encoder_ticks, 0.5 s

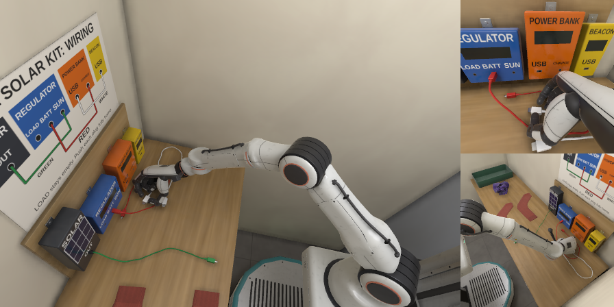R joints 29 56 81 -85 -37 120, 796 -202 0, 22 51 -83, 93 -37 2, 12, tips 25 43 155, 25 90 157, 9 62 105, -14 57 94, -30 56 85. Torso joints 541. Camera 530 238 892, -2 -66 -75, -97 -15 16
2375,2687,2966,1083,1632,3416,12,25,43,155,25,90,157,9,62,105,-14,57,94,-30,56,85,541

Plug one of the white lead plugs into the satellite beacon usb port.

2384,2704,2931,1037,1588,3458,11,24,43,155,25,91,157,9,61,104,-14,57,94,-30,56,85,541
